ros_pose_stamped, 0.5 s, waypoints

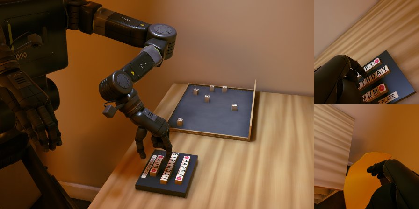R 413 -252 244, 0 0 -100, 100 0 0, 96, tips 15 -12 123, 21 106 124, 4 106 125, -13 107 122, -28 104 102. L 498 50 69, 3 2 -100, -93 -37 -4, 33, tips 15 -13 124, 15 -80 125, 7 -44 70, -10 -40 61, -22 -40 55. Base. Camera 1027 -663 619, -54 74 -41, 81 59 0
right_pose: {position: {x: 0.4132, y: -0.2519, z: 0.2444}, orientation: {x: -0.707, y: -0.707, z: 0.001, w: 0.001}}
right_gripper: {position: 0.0960}
right_thumb: {thumb_x: 0.0150, thumb_y: -0.0120, thumb_z: 0.1231}
right_index: {index_x: 0.0211, index_y: 0.1056, index_z: 0.1242}
right_middle: {middle_x: 0.0040, middle_y: 0.1063, middle_z: 0.1253}
right_ring: {ring_x: -0.0125, ring_y: 0.1067, ring_z: 0.1216}
right_little: {little_x: -0.0282, little_y: 0.1044, little_z: 0.1022}
left_pose: {position: {x: 0.4976, y: 0.0498, z: 0.0686}, orientation: {x: -0.828, y: 0.561, z: -0.006, w: 0.018}}
left_gripper: {position: 0.0335}
left_thumb: {thumb_x: 0.0148, thumb_y: -0.0134, thumb_z: 0.1240}
left_index: {index_x: 0.0149, index_y: -0.0800, index_z: 0.1253}
left_middle: {middle_x: 0.0067, middle_y: -0.0437, middle_z: 0.0701}
left_ring: {ring_x: -0.0099, ring_y: -0.0401, ring_z: 0.0613}
left_little: {little_x: -0.0220, little_y: -0.0398, little_z: 0.0546}
base: {forward: 0.0000, left: 0.0000, turn_left: 0.000}

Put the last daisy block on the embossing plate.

right_pose: {position: {x: 0.4132, y: -0.2513, z: 0.2444}, orientation: {x: -0.707, y: -0.707, z: 0.002, w: 0.000}}
left_pose: {position: {x: 0.4809, y: 0.1468, z: 0.1165}, orientation: {x: -0.823, y: 0.568, z: -0.002, w: 0.005}}
left_gripper: {position: 0.0362}
left_thumb: {thumb_x: 0.0149, thumb_y: -0.0118, thumb_z: 0.1239}
left_index: {index_x: 0.0149, index_y: -0.0810, index_z: 0.1252}
left_middle: {middle_x: 0.0067, middle_y: -0.0435, middle_z: 0.0737}
left_ring: {ring_x: -0.0099, ring_y: -0.0400, ring_z: 0.0647}
left_little: {little_x: -0.0210, little_y: -0.0394, little_z: 0.0593}
base: {forward: 0.0001, left: -0.0002, turn_left: 0.000}
